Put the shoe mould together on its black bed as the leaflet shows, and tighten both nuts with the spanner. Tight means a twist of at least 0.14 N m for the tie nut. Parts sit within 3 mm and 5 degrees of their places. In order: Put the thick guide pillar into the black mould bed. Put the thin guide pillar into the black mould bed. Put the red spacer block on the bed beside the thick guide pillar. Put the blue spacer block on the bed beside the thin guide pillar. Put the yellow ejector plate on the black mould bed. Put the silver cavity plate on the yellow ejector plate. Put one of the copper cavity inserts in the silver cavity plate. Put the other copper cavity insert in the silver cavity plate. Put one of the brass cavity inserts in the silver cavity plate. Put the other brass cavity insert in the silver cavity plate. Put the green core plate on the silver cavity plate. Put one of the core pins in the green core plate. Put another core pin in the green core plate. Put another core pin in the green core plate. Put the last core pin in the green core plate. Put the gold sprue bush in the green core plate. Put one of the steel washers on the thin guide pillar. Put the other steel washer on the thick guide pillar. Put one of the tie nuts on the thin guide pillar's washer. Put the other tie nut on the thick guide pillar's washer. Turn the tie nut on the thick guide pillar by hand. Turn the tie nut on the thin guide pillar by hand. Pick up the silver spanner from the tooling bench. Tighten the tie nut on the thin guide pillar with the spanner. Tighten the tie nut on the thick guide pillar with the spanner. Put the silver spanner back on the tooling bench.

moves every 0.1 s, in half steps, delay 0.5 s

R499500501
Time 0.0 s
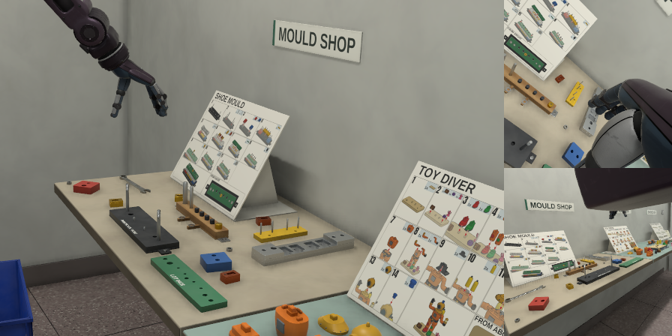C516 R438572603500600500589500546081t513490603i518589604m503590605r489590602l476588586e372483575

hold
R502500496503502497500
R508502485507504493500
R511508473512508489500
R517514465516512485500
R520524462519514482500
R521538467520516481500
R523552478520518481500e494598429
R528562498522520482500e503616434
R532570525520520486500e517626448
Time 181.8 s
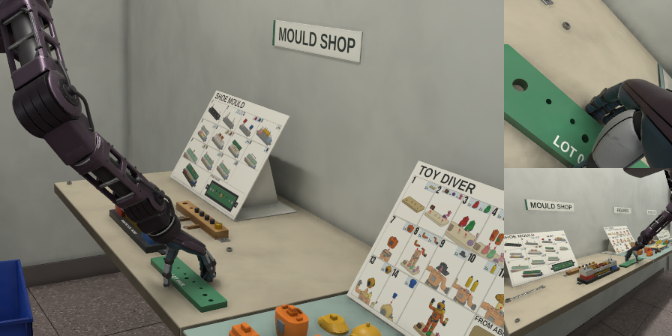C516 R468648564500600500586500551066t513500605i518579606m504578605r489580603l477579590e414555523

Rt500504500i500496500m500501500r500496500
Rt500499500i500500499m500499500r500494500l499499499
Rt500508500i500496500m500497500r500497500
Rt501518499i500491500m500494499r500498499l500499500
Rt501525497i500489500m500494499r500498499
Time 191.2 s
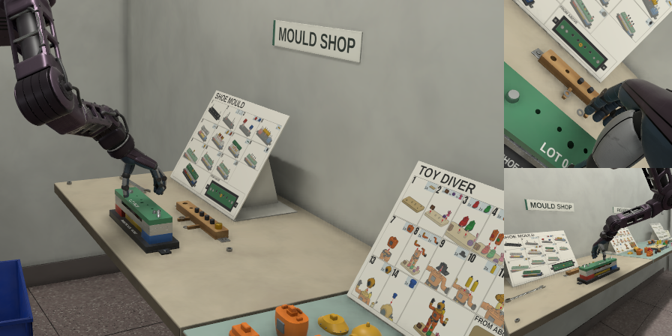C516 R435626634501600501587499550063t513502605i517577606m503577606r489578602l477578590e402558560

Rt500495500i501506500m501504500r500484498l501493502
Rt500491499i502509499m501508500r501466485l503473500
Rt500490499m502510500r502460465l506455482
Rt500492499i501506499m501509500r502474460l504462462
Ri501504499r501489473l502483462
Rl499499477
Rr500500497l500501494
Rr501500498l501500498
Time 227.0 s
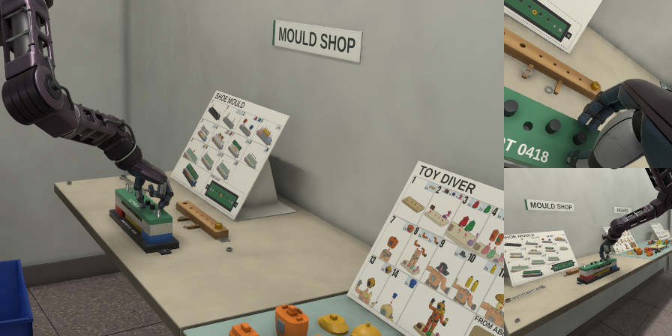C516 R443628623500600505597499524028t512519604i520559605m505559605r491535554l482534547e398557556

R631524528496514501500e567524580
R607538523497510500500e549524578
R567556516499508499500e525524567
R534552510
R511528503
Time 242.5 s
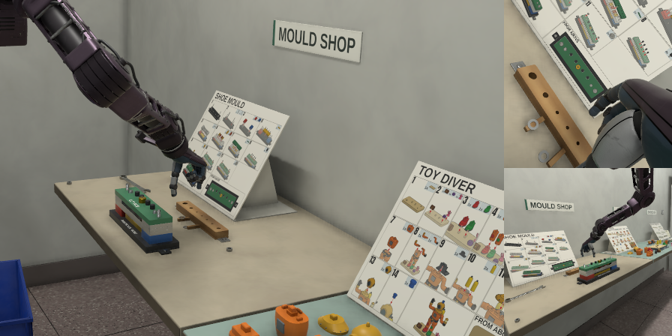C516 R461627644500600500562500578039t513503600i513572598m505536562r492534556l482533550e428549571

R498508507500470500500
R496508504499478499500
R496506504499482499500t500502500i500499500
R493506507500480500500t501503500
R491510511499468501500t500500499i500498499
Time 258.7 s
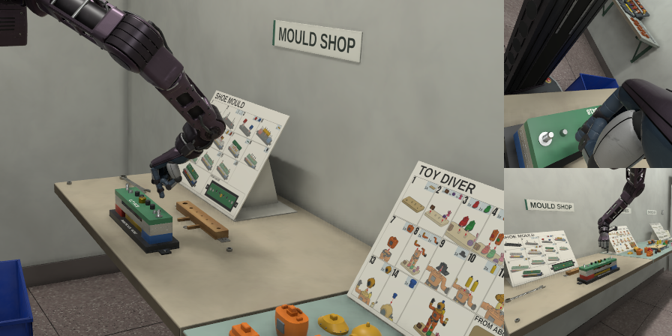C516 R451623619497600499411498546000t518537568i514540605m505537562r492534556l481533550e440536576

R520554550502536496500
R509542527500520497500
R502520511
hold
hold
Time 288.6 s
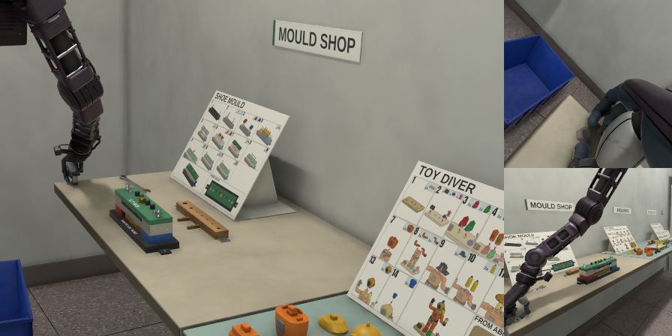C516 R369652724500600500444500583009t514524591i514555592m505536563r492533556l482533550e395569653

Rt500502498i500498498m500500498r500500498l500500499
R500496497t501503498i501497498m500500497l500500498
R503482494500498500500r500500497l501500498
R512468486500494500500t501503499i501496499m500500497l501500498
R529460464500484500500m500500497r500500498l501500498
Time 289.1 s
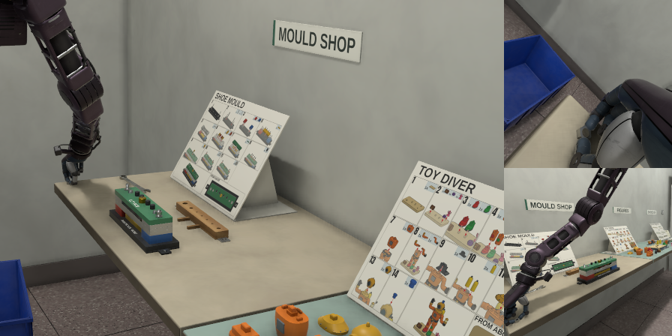C516 R369652724500600500444500583004t514527591i515550592m505536563r492533556l482533550e395569653

R547460439500474500500r500500498l500500498
R563460421499468501500t500504499m500500497r500500498l500500498
R571460414499464501500r500500498l500500498
R572460413500464500500
R571460412500462500500i500496499m500501498r500501498l500501499e581460437
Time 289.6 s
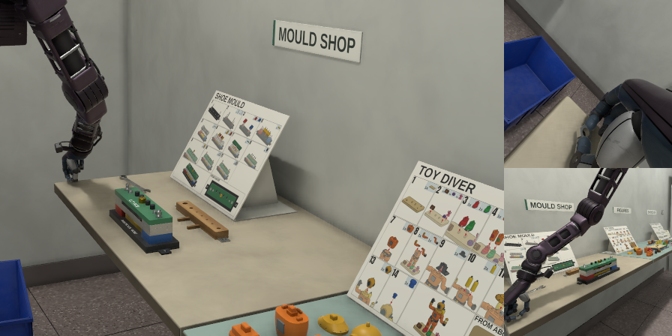C516 R371648721500600500442500581003t515527590i516549591m505536559r492533553l483533547e404570648

R571460412499462501500e573456440
R572460413499462501500
R572462413499462501500
R569460413499462501500i501496498r499501499
R572460413500462500500
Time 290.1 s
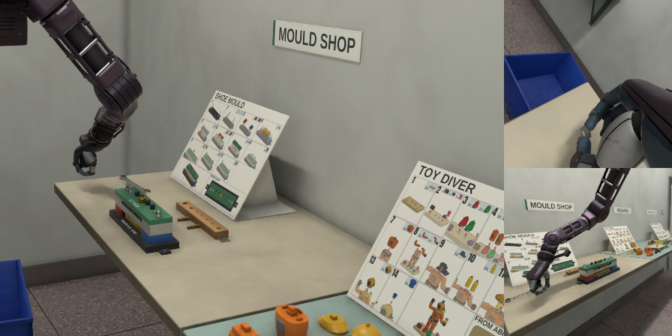C516 R388637701501600501421500561003t515527590i516549591m505537555r492533550l482533545e427563630

R572464413500462500500
R573472412497462500500
R566486419497466500500e520466460
R549516441500474500500e508486479
R528536465500484500500
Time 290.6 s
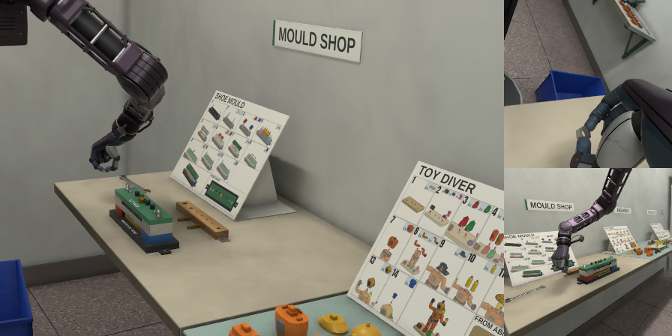C516 R406627677500600500405500531003t515527590i515549592m505538554r492535548l482534544e440552613

R512528486
hold
hold
R497500500
hold
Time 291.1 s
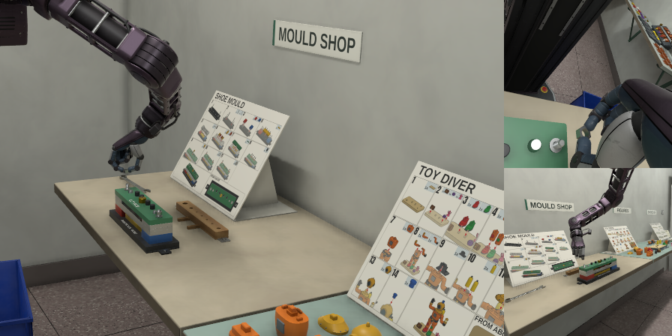C516 R422625658500600500400500504003t515527590i516549592m505538554r491535548l482534544e444547605

hold
hold
R496500498
hold
R497500500
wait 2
R496504507498500504500
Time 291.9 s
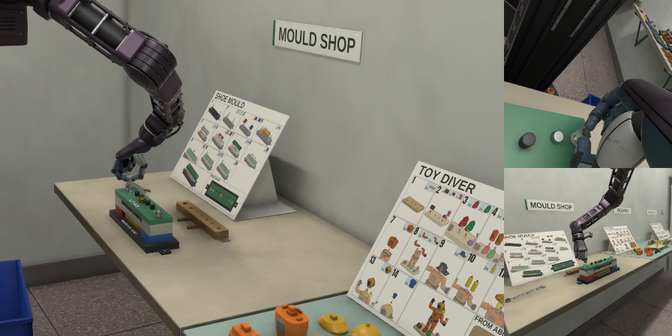C516 R423628657500600500400500502003t515527590i516549592m505538554r491535548l482534544e444547605

R493508513497500508500
R491508511
R493506507
R494506503
R496506501
R497504503
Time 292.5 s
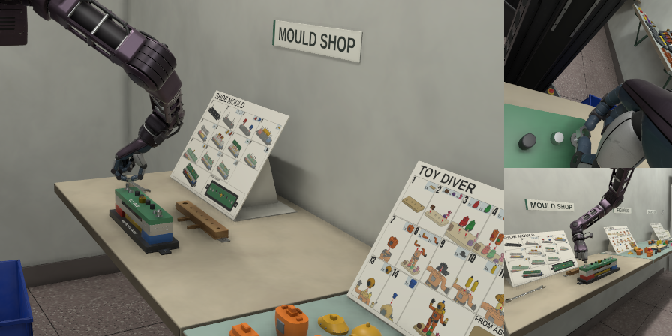C516 R423628657498600499400498502003t515527590i516549592m505538554r491535548l482534544e443549607

R497502503
R499504501
R499506499
R499508499
R499508501500508500500
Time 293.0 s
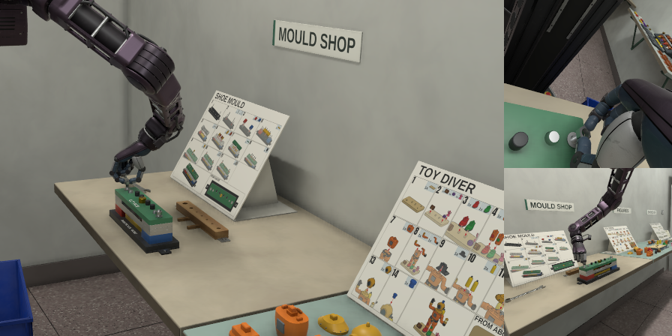C516 R421630659496600499400496502003t515527590i516549592m505538554r491535548l482534544e442550608

R499506501500546500500
R500504500499588499500
R501500499499610499500t501504499i500496498r500501500e496486414
R503500497500614500500
R501500499500600500500
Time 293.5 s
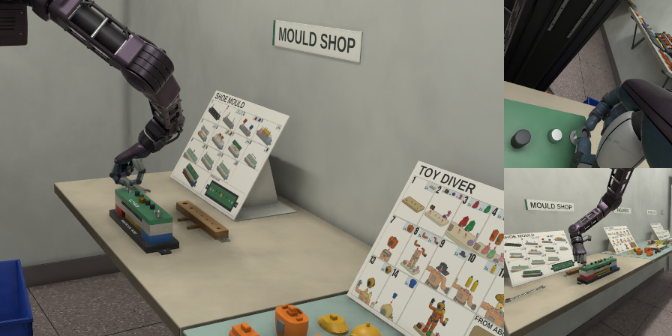C516 R421632659496600499400496503003t515527590i516549592m505538554r491535548l482534544e442551608

R500500497500584500500
R496498498501574501500e470508448
R494498500501574501500e438538434
R494500500501578499500
R494500500501582499500
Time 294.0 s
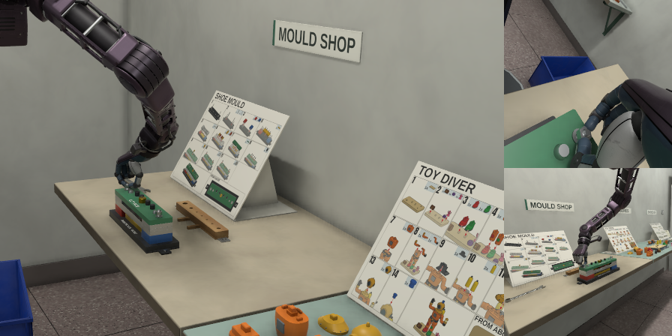C516 R422632659497600500433498574004t514527590i515549591m505538554r491535548l482534544e440548590

R496500501501594499500
R497500500499610499500
R500500497497618497500t503505498
R502500496497620497500
R499502493496620498500t502506498e319556582
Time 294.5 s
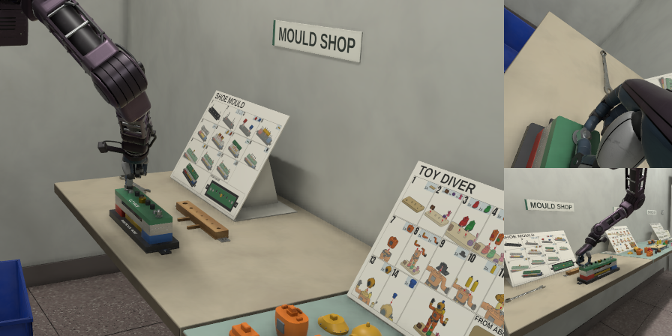C516 R423632658497600503495497600004t514526591i515548591m505537554r491536548l482535544e424557576

R496502493496616498500t501505498e377538588
R496502496496576498500e446518559
R497502497499532499500
hold
hold
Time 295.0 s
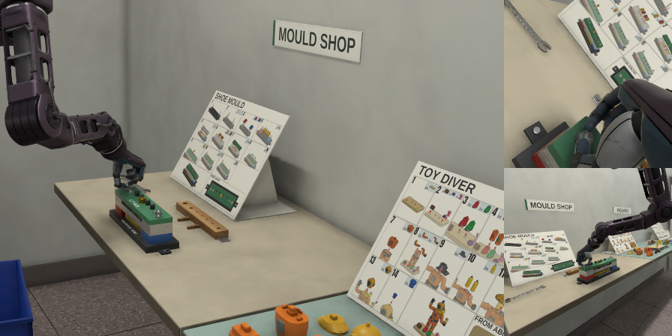C516 R423632658500600504580497560004t515526591i515548591m505537554r491536548l482535544e377577582

hold
Rt500501500i501497499
Rt500501500i500499500
Rt500498500i500502500
Rt499495501i499504500
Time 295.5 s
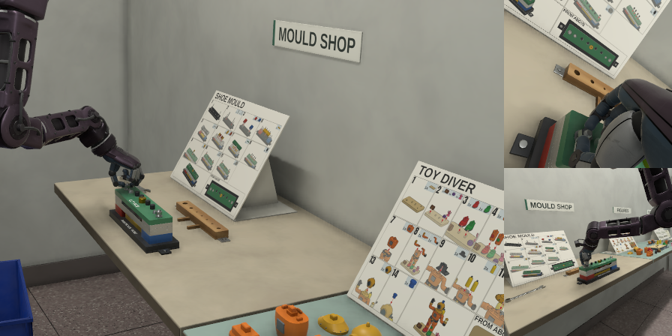C516 R422632657502600503598497519003t516528590i515549592m505537554r491536548l482535544e370580589

Rt499495500i499504500
Rt500497500
Rt500499499i500503499m500499502r500500501l500500501
Rt499500500m500500505r500498503l500499503
R500488503t499500500m500500505r500498503
R500466503t499500500m500500505r500498503l500500502
R500444503m500500504r500499503l500500501
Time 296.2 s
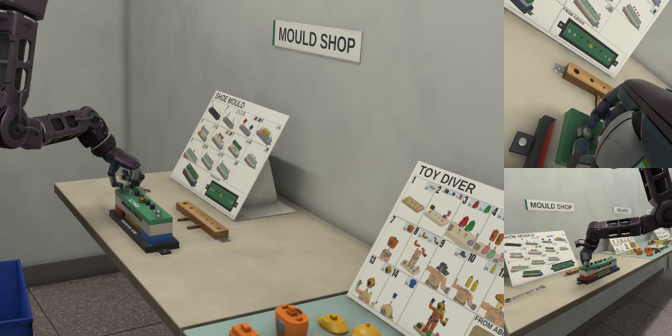C516 R422632657502600502598498519010t516523591i515554592m505537554r491536548l482535544e370580589

R500428503r500500502l500500501
R499434501r500500502l500500501e506502500
R499462501l500500501e506502500
Rr500500501e503500500
Rr500501501l501499502
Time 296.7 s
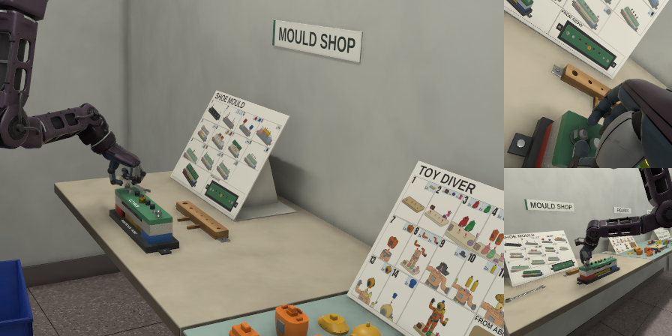C516 R422626657502600502598498519011t515523591i515556591m505537561r492533553l482534547e370580589

hold
hold
hold
R500500503
R501500504
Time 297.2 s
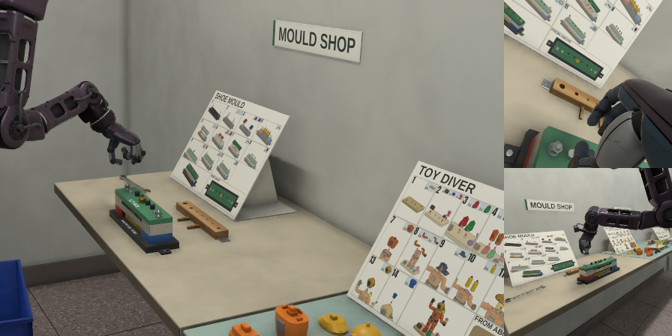C516 R422617657502600502598498519011t515523590i515556591m505537562r492533555l482533549e371580589

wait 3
Rt500500501i500501502m500500501
Rt500495506i499507508m499500508
Rt499484513i501519514m499509528
Rt501473512i502525511m499534539
Rt499473507i504522505m501546533
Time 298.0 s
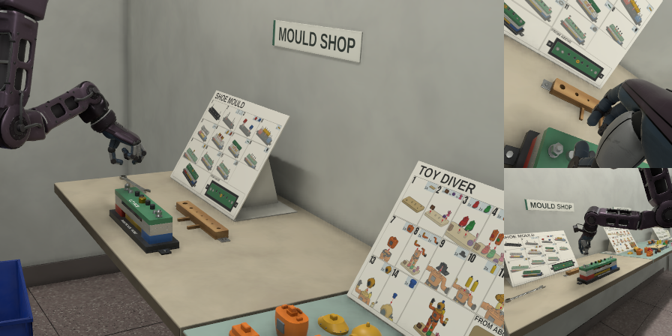C516 R422617657502600502598498519011t515523591i515556592m505537562r492534555l482533550e371580589

Rt498482501i504512500m501542516
Ri504507499m501524503
Rt499497499m500511499
hold
Rm500502500
R500500503500494500500t500514501i500489501m500489500
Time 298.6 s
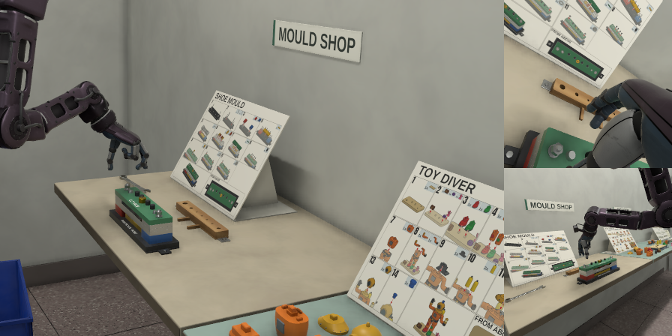C516 R422617657502600502598498519081t513492604i518587605m505583606r492534555l482533550e371580589

R499500501500480500500t500516501i500488501m500487500
R499502501499462499500t500514501i500488500m500488500e519490465
R500502500499444499500t500511500i500491499m500488500
R501500501500432500500t500513500i500490500m500488500
R500500503499424501500t500512500i500488500m500488500
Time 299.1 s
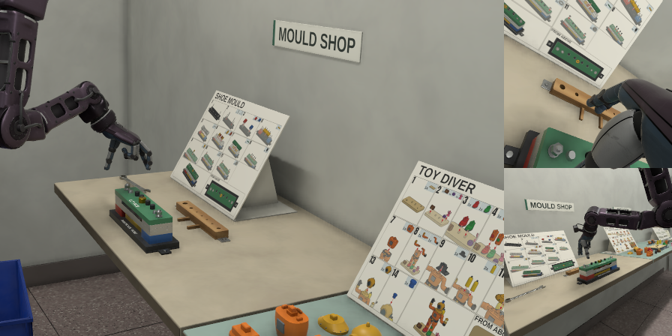C516 R423617657502600502598498520081t513492604i520586605m505587605r492534555l482533550e371580589

R500502503499422501500t500511500i500488500m500488500
R500502503500420500500t500509500i500488500m500488500
R498500504501420501500t500503499i500498499m500498499
R498500504500420503500t500502500i500497500m500497500
R500502503499420501500t500502500i500498500m500498500
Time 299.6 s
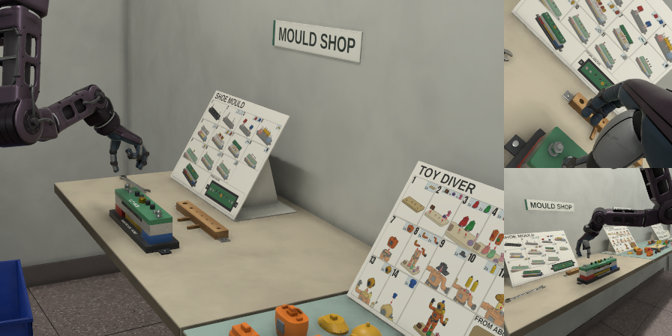C516 R423618657501600502576498565039t513515605i520567606m505566605r492534555l482533550e386574575

R500502500500420500500t500507498i499495499m500495499r500500498l500500498
R501502499500420500500t500501500i500499500m500499500r500500501l500500499
R503500500500420500500t500505499i500498500m500498500r500500499e575452539
R501500501499420501500t500499500i500501500m500501500r500500501l500500501
R500500503499420501500t500504499i500498499m500497499r500500499l500500499
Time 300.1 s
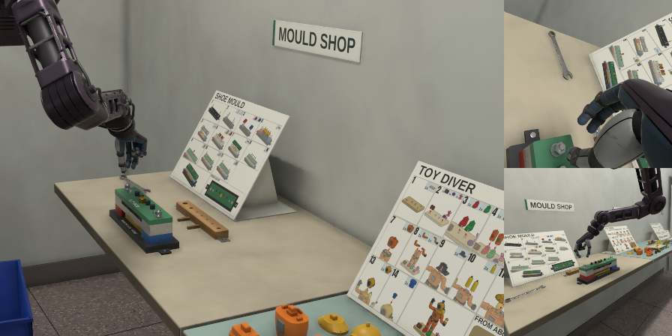C516 R422618657500600502514498599023t513522605i520557605m505557605r492534555l482533550e417558569

R498500504500422500500t500497500i500500501m500500501r500500501l500500501
R497500503500420500500t500498501i500500501m500500501
R497500503500420500500
R499500501500420500500t500499501
R499502501500420500500e519504564
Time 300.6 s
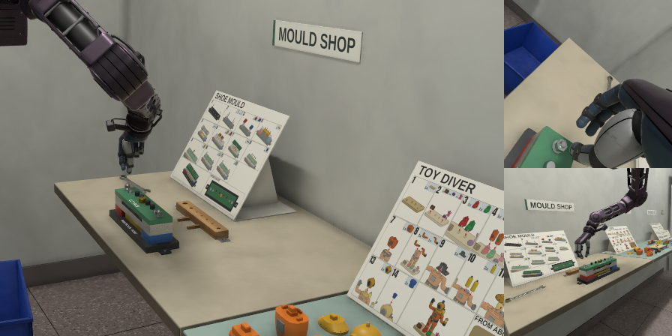C516 R423619657499600500446499584015t513526604i520555605m505554605r492534555l482533549e435548579

R497502503500420500500e527490573
R497500503500422497500e533474576
R499500501500422497500e533466579
R499500501500422500500e529462583
R499500501500420500500e524460587
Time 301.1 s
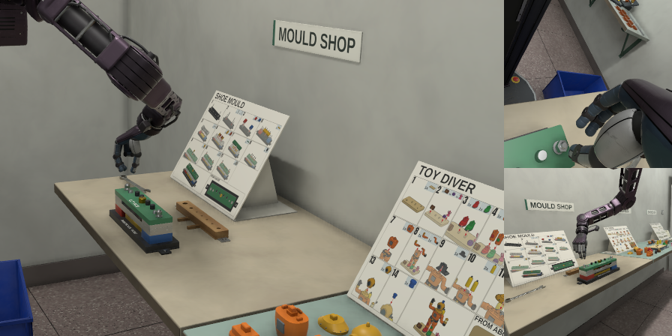C516 R422619657498600500402498521018t513524605i520555606m505554606r492534556l482533550e439550593

R499502501499420499500e517456588
R497502500499422499500e511454588
R497500500500422500500e504452589
R497502500500422500500e497450590
R499510499500428500500e489468576
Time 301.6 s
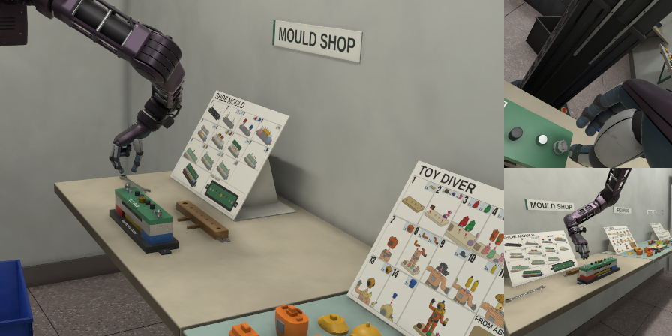C516 R422619658499600500409499458018t513524605i520555606m505554606r492534556l482533550e447542614

R499524499500444500500e483498549
R496528498500464500500
hold
R497506500
R497500500
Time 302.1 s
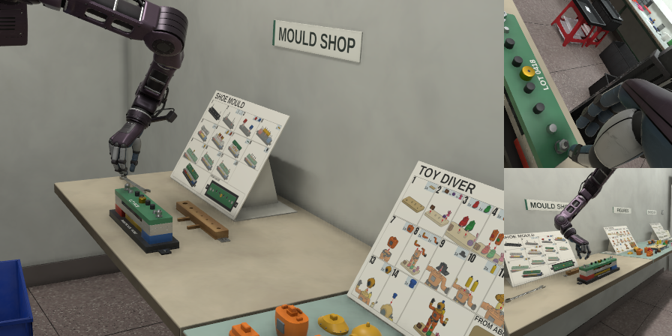C516 R423620658499600500457500410018t513524605i520555606m505554606r492534556l482533550e448531637

hold
R497500500
R496510501
R494520500499500499500
R496522498
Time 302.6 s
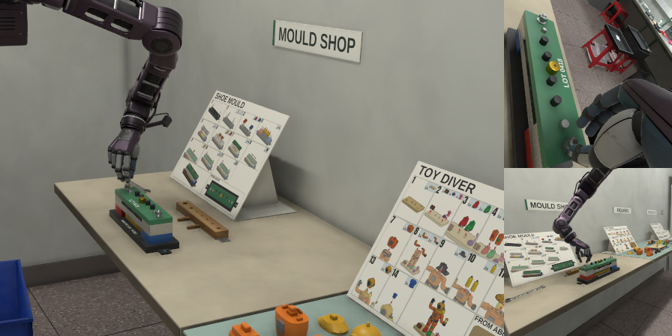C516 R423624657499600500472500404018t513524605i520555606m505554606r492534556l482533550e445533640

R496518498
R497512500
R499506501
hold
hold
hold
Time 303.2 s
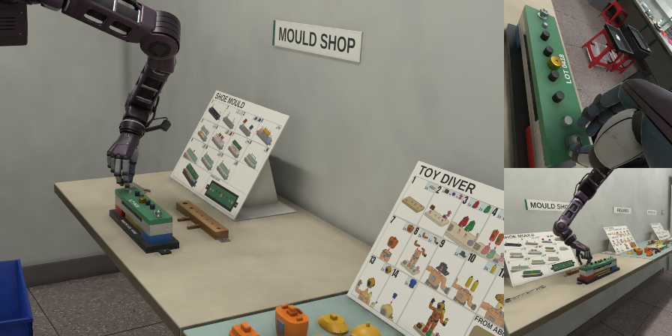C516 R422628657500600499472499404018t513524605i520555606m505554606r492534556l482533550e444536641

hold
hold
R496498498
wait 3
Rt500506500i500494500m500495500
hold
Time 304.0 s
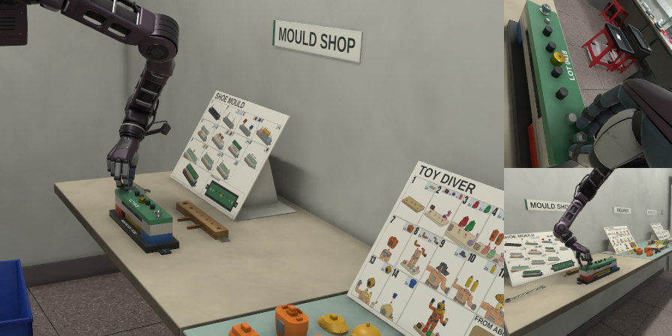C516 R422629657500600499472499404018t513524605i520555606m505554606r492534556l482533550e443537641

Rt500506500i500494500m500494500
Rt500500499i500493499m500494499
Ri500497499m500494499
Rt500505499m500499499
Rt501511498i499497499m500499499r500500499l500500499
Rt501514497i499496499m500498499r500500497l501500498
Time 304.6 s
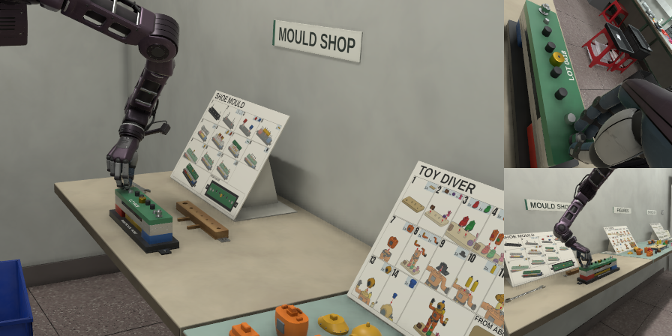C516 R422629657500600499472499404010t513527605i520550606m505549606r492534556l482533550e443537641

R499500499500512500500m500497499
R497500497500538500500t501512496i499494498m500496498l501500498
R497500497500566500500t501513496m500495498r500500498l501500498
R497500497500588500500t502514495i498493497m500495497r500500498e517504448
R497500497500602500500r500500498l500500498
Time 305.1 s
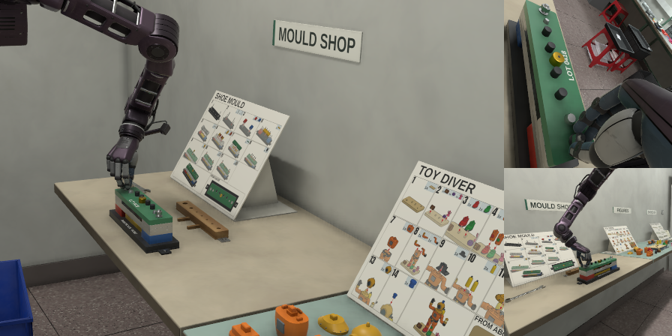C516 R422629657500600499472499404007t513528605i520548606m505547605r492534555l482533549e443537641

R496500498500608500500r500500498l500500498
R496498498500610500500t505515495m499496498r500500498e517500418
R496498498500608500500
R496500498500608500500i499495498r500501498l500501498
R496500498500610500500e505492415
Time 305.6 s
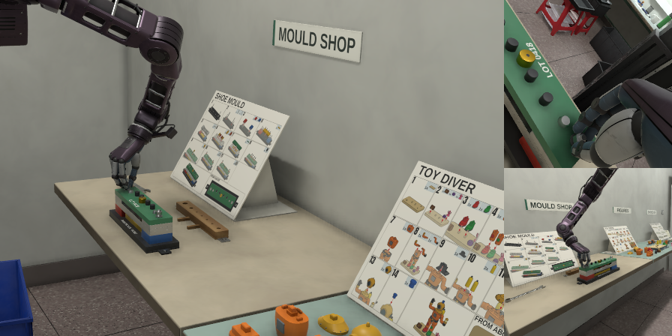C516 R422629657500600499422499437006t511528605i520547605m506547605r492534551l483533546e447538630

R496498498500610500500
R494498500500610500500
R494498500500592500500i499494498r499501499l500501500e507476469
R494496500501550501500
hold
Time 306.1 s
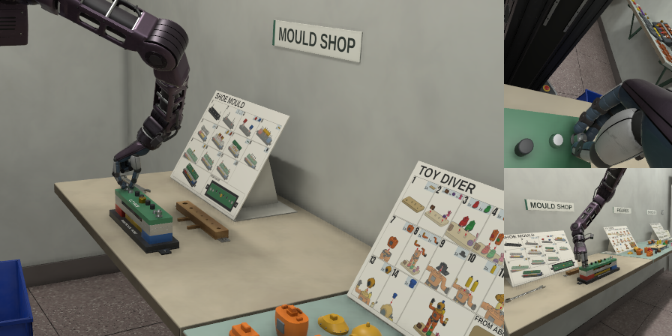C516 R422629657500600499404500528005t511529604i520547605m505547605r492534549l482534544e449537609

R494498500
hold
Rt504511497i499495498r500501499
R494496500500494500500t502504499i499498499m500498499
R494496500500484500500t500499500i500501500m500501500r500499500
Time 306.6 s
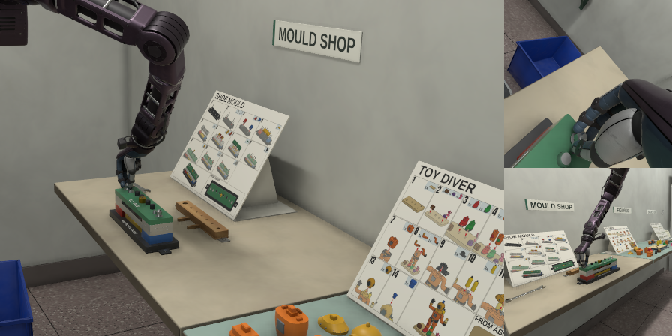C516 R422629657499600500437500578005t512529604i520547605m505547605r491535548l482535543e450533602

R494494500500468500500t500497500i500503500m500503500r500499500
R496492498500452500500t500496500i500505500m500505500e498508510
R496494498500426500500e499510534
R499498501500400500500i500504500r500500501
R499500501500386500500t501500500m500502500r500499503l500499503e498512579
R500500503500384500500i500502500
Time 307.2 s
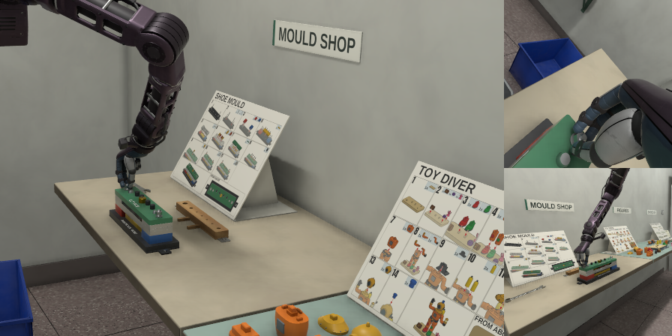C516 R422629657499600500431500573008t511527605i520548605m504548605r491535547l482535543e450535601

R500498503500382500500m501501500
R500498500499382499500r500500502e486500593
R500500500500382497500l500500501
R501500501501382499500r500500502l500500501e480492584
R499500501500382500500l500500501
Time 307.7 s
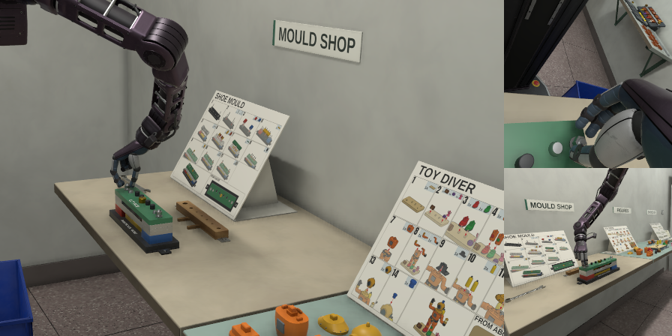C516 R421628657499600500400499501016t512524605i520553605m504553605r491534549l482534545e449538617

R499500501499382499500r500500502l500500501
R499502501500384497500l500500501e475488562
R499504501501382499500r500500502l501500501
R499504501500382500500r500500502l501500501e473484559
R499504501500388500500
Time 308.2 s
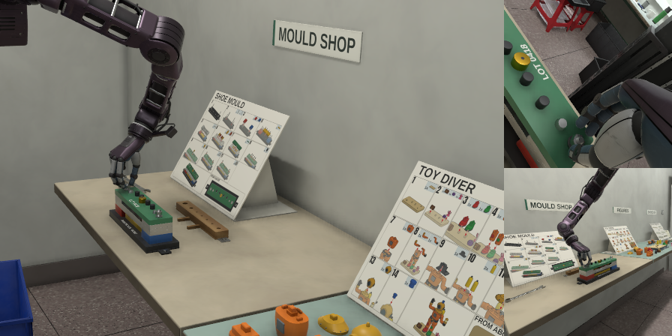C516 R422628657499600500450500413017t512524605i520554605m505554605r491534552l481534547e445537638

R499500501500426500500l500500501
R496500501500470500500
R497500500
Rl500499501
hold
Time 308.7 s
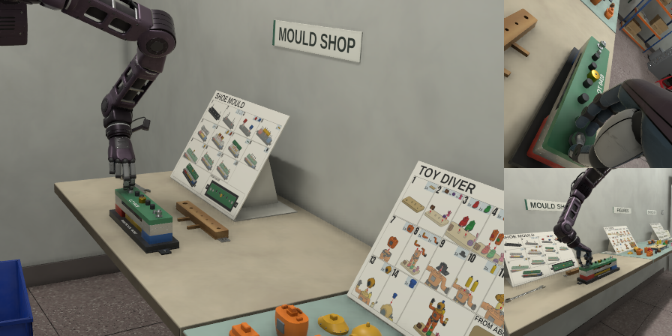C516 R422629657500600500551500414017t512525605i520554605m505554605r491534555l482534548e439533652

Rt500506500i500496500m500496500
hold
Rt500506500i500496500m500495500l501500500
Rt500501499i500495500m500495500
Rt500500499m500495500
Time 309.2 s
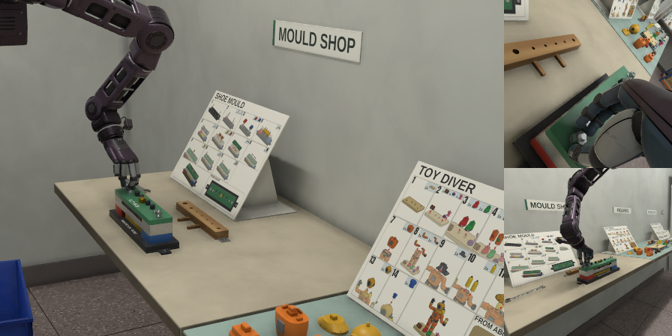C516 R422629657499600500569500428017t512525605i520554605m505554605r491534555l482533550e438533654

Rt500506499i499499500m500500499
Rt501511498i499499499m500499499r500500499l500500499
Rt502516495i498497498m500498498r500500497l500500498
R500498500500512500500i499495498m499496498
R501500499500538497500t501514495i499493498m499494498l501500498e504500493
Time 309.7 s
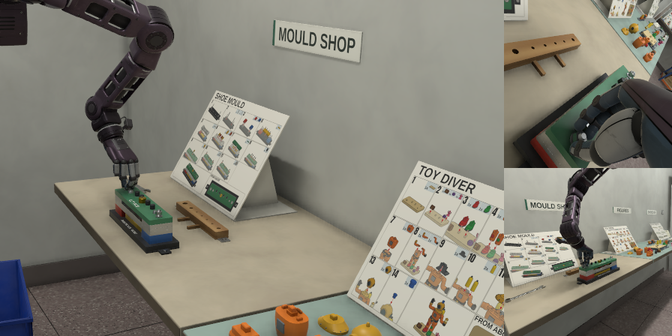C516 R422629657499600500569500428009t512528605i521550606m505548605r491534555l482533550e438533654

R503500497500568497500r500500498l501500498
R503498497500596497500m500496499r500500498
R500498497500610500500t504514496r500500498l500500498
R500500497500618500500
R500500497500620500500m500496498r500500498l500500498e524510441
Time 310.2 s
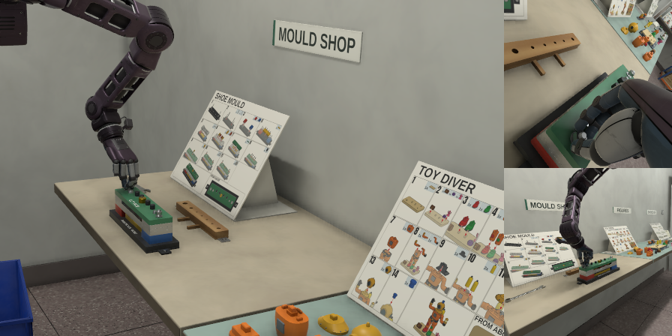C516 R422629658499600500564500424006t512530605i520550605m505548605r492534553l482533548e438533653

R499498496500618500500
R499498496500618500500
R499500496500620500500t506515495r500501498l500501499e525502422
R499500496500618500500
R497498497500620500500
